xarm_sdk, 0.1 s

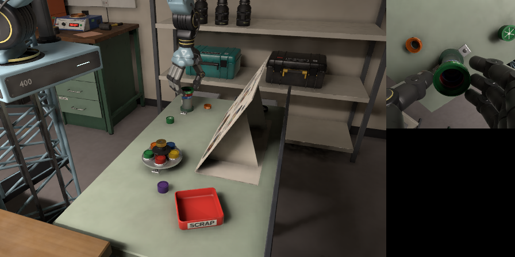R 361 503 102, 0 -1 -100, -51 -86 1, 57, tips 0 -39 176, 30 36 178, 0 41 178, -30 36 178. Camera 960 -489 553, -44 76 -49, 87 50 -1
arm.set_servo_cartesian([360.6, 502.8, 101.9, 179.5, 0.0, -31.0])
arm.set_gripper_position(316)
arm.move_thumb(0.0, -39.2, 175.9)
arm.move_index(30.3, 36.3, 178.1)
arm.move_middle(0.0, 40.6, 178.5)
arm.move_ring(-30.3, 36.1, 178.1)

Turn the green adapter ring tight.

arm.set_servo_cartesian([360.6, 503.1, 101.6, 179.5, 0.0, -44.5])
arm.set_gripper_position(217)
arm.move_thumb(0.0, -19.2, 169.9)
arm.move_index(30.3, 28.3, 176.1)
arm.move_middle(0.0, 28.6, 175.5)
arm.move_ring(-30.3, 28.1, 176.1)
